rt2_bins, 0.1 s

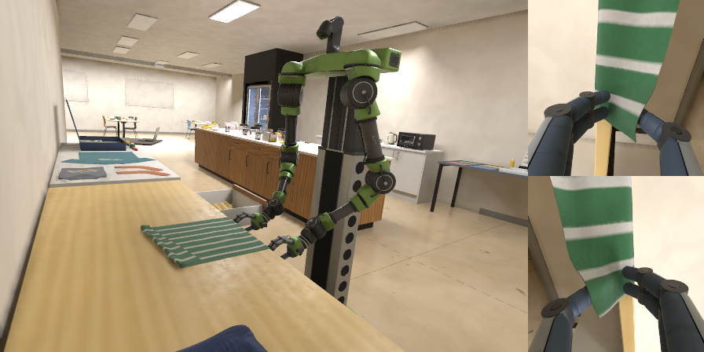R 395 -146 773, 100 -1 3, -4 0 100, 16, tips 0 -17 146, 12 16 147, -12 16 146. L 396 163 769, 100 0 4, 4 0 -100, 16, tips 0 17 145, 12 -16 147, -12 -16 146. Base. Camera 1043 1039 1309, -54 -82 -21, -84 54 7

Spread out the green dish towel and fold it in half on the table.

0 128 128 128 128 128 128 220 128 128 128 128 128 128 128 128 128 128 128 128 128 128 128 222 128 128 128 128 128 128 128 128 128 128 128 128
